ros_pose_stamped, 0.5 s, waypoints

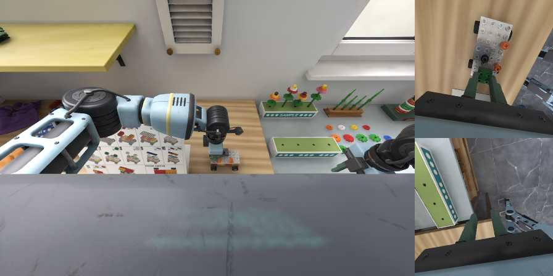R 262 -437 172, 0 1 -100, -100 -1 0, 30. L 386 -29 93, -1 0 -100, -100 0 1, 25. Base. Head 0 57. Camera 117 0 623, 54 0 -84, 0 -100 0
right_pose: {position: {x: 0.2617, y: -0.4375, z: 0.1722}, orientation: {x: -0.710, y: 0.704, z: 0.003, w: 0.002}}
right_gripper: {position: 0.0304}
left_pose: {position: {x: 0.3859, y: -0.0289, z: 0.0935}, orientation: {x: 0.707, y: -0.707, z: -0.003, w: 0.000}}
left_gripper: {position: 0.0247}
base: {forward: 0.0000, left: 0.0000, turn_left: 0.000}
head: {pan: 0.001, tilt: 0.994}

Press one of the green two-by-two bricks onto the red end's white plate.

right_pose: {position: {x: 0.2616, y: -0.4374, z: 0.1724}, orientation: {x: -0.710, y: 0.704, z: 0.003, w: 0.002}}
left_pose: {position: {x: 0.3859, y: -0.0294, z: 0.0922}, orientation: {x: 0.707, y: -0.708, z: -0.003, w: 0.000}}
left_gripper: {position: 0.0097}
base: {forward: 0.0000, left: 0.0002, turn_left: 0.000}
head: {pan: 0.002, tilt: 0.992}
